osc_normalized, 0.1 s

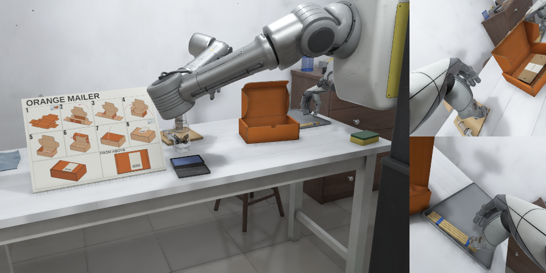R 653 -189 807, 3 1 -100, 98 18 3, 33, tips 15 26 134, 25 75 135, 7 76 135, -11 76 131. L 604 290 962, 12 -7 -99, -84 52 -14, 59, tips 12 -13 134, 25 -88 135, 7 -88 135, -12 -89 131. Base. Camera -699 803 1263, 89 -32 -32, -35 -94 -3

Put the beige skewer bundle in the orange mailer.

[-0.007, -0.059, -0.057, 0.003, -0.018, -0.041, 0.36, 0.000, 0.000, 0.000, 0.000, 0.000, 0.000, 0.000, 0.000, 0.000, 0.000, 0.000, 0.000, -0.002, -0.002, 0.002, 0.000, 0.000, 0.000, -0.12, 0.000, 0.000, 0.000, 0.000, 0.000, 0.000, 0.000, 0.000, 0.000, 0.000, 0.000, 0.000, 0.000, 0.000, 0.000]
